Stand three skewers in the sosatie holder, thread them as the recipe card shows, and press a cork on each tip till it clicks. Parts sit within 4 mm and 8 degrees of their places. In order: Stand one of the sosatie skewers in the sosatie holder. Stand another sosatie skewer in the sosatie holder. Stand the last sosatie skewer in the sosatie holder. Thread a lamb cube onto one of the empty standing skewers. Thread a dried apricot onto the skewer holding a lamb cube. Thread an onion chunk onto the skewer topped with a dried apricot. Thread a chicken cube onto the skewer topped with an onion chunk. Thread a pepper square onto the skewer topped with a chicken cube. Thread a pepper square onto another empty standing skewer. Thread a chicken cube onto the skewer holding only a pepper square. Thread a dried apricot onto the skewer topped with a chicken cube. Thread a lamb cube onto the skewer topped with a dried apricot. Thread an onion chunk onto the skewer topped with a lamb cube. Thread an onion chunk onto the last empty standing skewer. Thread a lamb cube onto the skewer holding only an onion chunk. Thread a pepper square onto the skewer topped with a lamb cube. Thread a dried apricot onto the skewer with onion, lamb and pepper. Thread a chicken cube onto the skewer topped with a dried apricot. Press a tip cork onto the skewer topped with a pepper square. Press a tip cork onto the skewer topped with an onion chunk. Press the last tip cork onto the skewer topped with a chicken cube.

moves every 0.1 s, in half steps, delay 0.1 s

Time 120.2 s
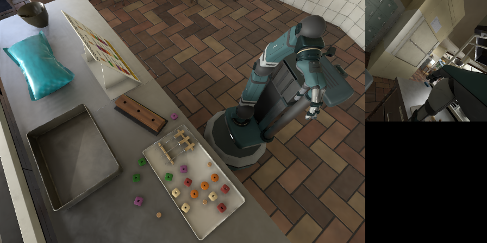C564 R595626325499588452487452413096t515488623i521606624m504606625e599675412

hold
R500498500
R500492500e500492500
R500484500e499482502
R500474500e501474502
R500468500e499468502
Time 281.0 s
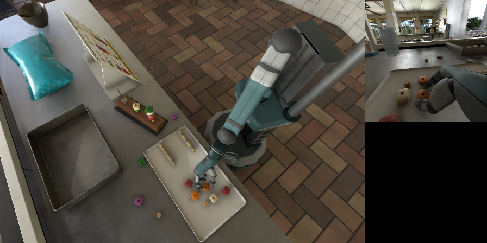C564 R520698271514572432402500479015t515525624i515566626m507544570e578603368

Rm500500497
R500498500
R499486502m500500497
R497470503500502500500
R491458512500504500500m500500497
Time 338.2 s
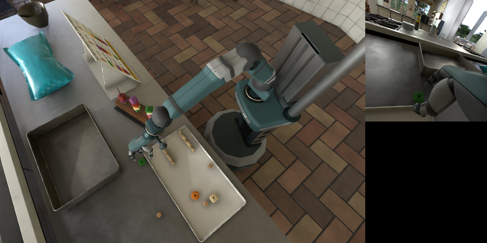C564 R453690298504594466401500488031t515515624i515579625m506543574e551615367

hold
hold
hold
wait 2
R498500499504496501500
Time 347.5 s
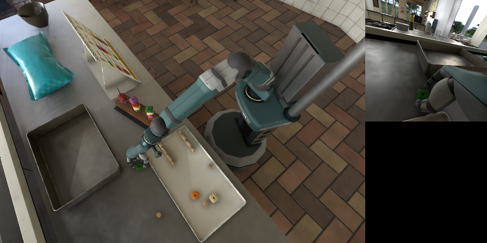C564 R447699293501590456400500497019t515523625i515570626m506543574e545621363

Rt500511498i501490498
R499498502m500500497
R499486502i501491498m500500497
R499470504500502500500t501510498i501490498m500500497
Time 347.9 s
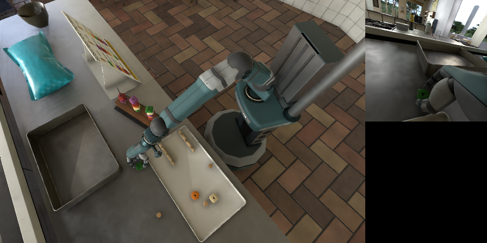C564 R447698293501590456400500497016t515525624i516568625m506543570e546621363

R496456514m500500497
R492450529500504500500m500500497
R486446552500508500500
R480446571500512500500m500500497
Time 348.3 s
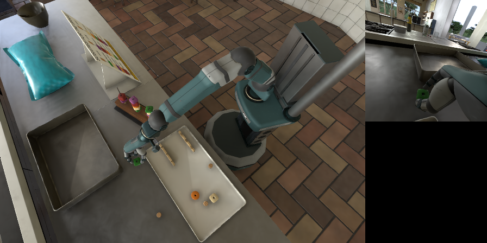C564 R446688299500590456400500500016t516525624i515568625m506543567e548617367

R475446584500514500500
R474446588500514500500
R474446588500516500500m500501498
R474446588500516500500
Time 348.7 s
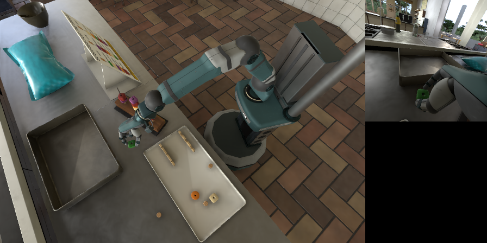C564 R440677316495590456401500511016t516525624i515568625m506544564e551612375

R473446590501514498500
R473446590502514499500
R471446590500514500500
R471448592500516500500
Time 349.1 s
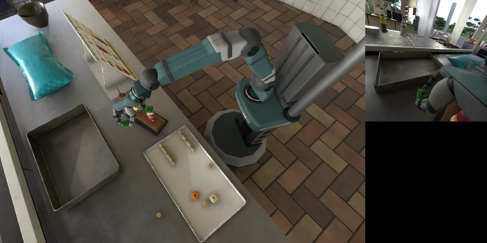C564 R435666333491590457402500520017t516525624i515568625m506544563e552610380

R473452592500516500500
R472454594500516500500
R472460596500516500500
R472468594502516501500
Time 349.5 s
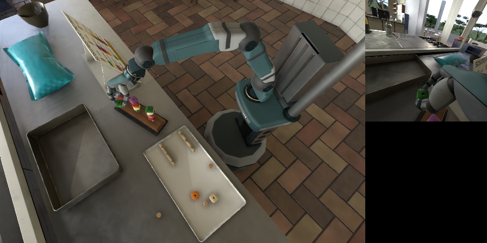C564 R429656351486590458405500532017t516525624i515568625m506544563e552609385

R475482584502514501500
R480492571500512500500
R486502550500508500500
R491506533500504500500
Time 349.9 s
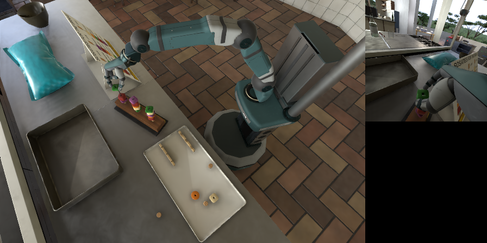C564 R425653368482590459409501541017t516525624i515568625m506544563e550610390

R495504517
R498502508500502500500
R499500504
hold
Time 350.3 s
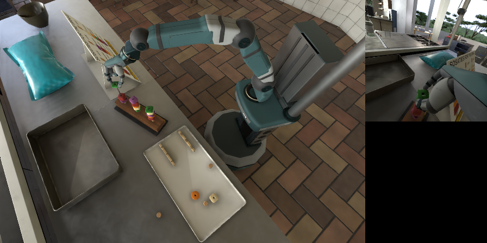C564 R424654371482590460409500542017t516525624i515568625m506544563e549611391

hold
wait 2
R498506499
R498514499
R498518499
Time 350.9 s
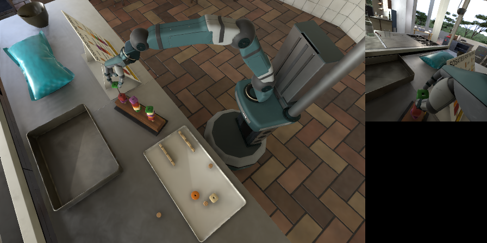C564 R423655371482590460409500542017t516525624i515568625m506544563e549611391

R498518499
R500520500
R500526500
R500534500
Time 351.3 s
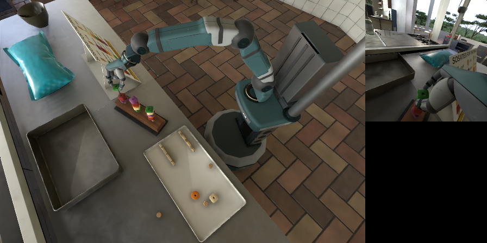C564 R423659371482590460409501542017t516525624i515568625m506544563e548611391

R500540500
R500546500
R500546500
R500540500
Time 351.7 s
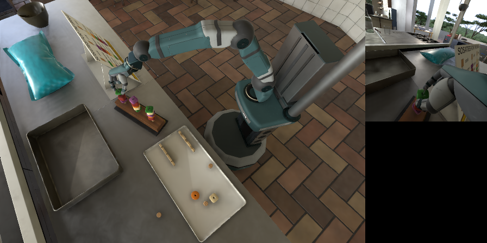C564 R423668371482590460409501542017t516525624i515568625m506544563e548612391

R500528500
R499514502
hold
hold
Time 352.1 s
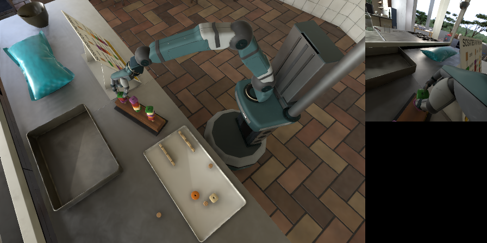C564 R423673371482590460409500542017t516525624i515568625m506544563e547612391

hold
Rt500505499i501495499
Rt499500500i500499500
Rt500498500i500502500
Rt500496500i500504500
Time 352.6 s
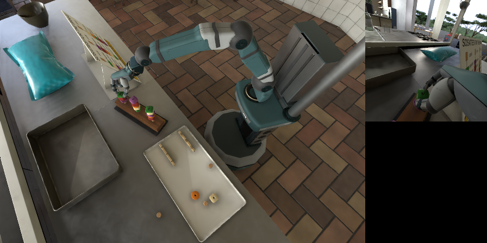C564 R423673371482590460409500542018t516524624i515569626m506544563e547612391

Rt500491500i500509500m500499503
Ri500509500m500500506
Rt500495500i500505500m500500506
Rm500500506
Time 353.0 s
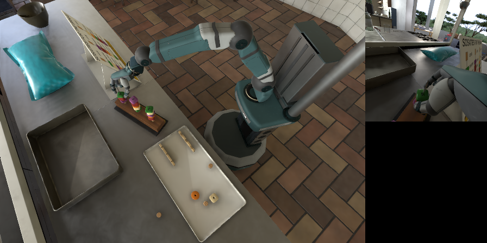C564 R423673371482590460409500542030t515516624i515578626m506544567e547612391

Rm500500505
Rm500500504
hold
hold
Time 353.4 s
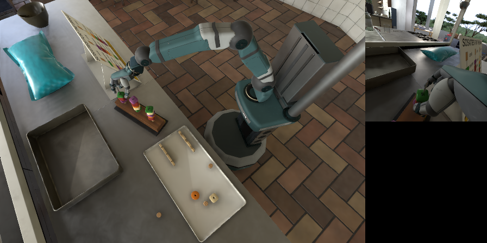C564 R423673371482590460409500542031t515515624i515578626m506544573e547612391

R502492501m500500501
R503480503
R504462507
R504448507
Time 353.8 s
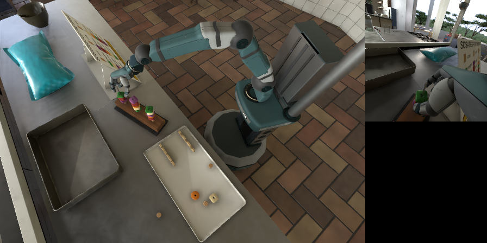C564 R423669371482590460410500543031t515515624i515578626m506544574e548611391

R503430505
R501412502
R509408490500498500500
R527420468500494500500
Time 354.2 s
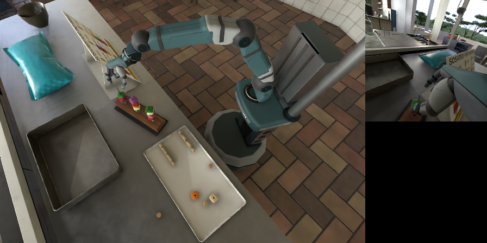C564 R424652372482590460409500542031t515515624i515578626m506544574e550610391

R547446442502488501500
R560478425502484499500
R564508416502482499500
R567524415502480499500
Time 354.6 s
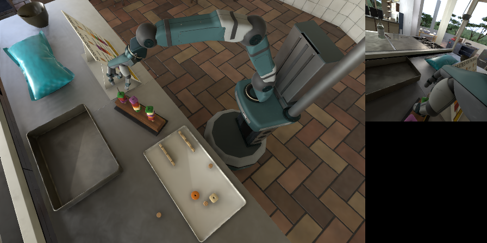C564 R436646358486590460405500533031t515515624i515578626m506544574e559605388

R567532415502480499500
R567536415502480499500
R565538414502480499500
R565536414502480499500
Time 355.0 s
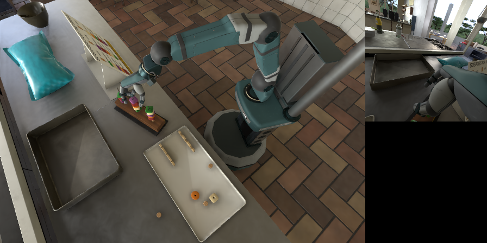C564 R448652343491591460402500520031t516515624i515578626m506544574e566602387

R567536415501480498500
R567538415500480500500
R566538417502478501500
R564536416502478499500
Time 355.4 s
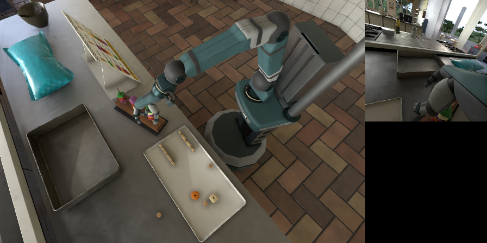C564 R462660326497592460400499506031t516515624i515578626m506544574e572600385

R567536415502478499500
R567538415502478499500
R567538415502478501500
R567538415500478500500
